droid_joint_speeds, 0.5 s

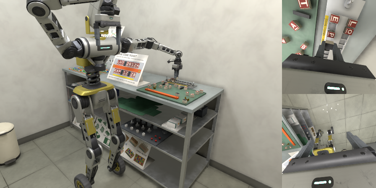R joints 148 39 -115 99 -45 98 -126, 364 -172 1267, 0 0 -100, 0 -100 0, 110. L joints 63 96 -87 58 -74 71 141, 236 713 925, 0 0 -100, -3 100 0, 25. Torso joints 463. Base. Camera 1060 -731 1326, -62 71 -34, 75 66 2

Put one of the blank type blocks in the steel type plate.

[0.00, 0.00, 0.00, 0.00, 0.00, 0.00, 0.00, 0.00, -0.02, -0.02, -0.03, -0.03, 0.04, -0.04, -0.02, 0.87, 0.000, 0.000, 0.000, 0.000]
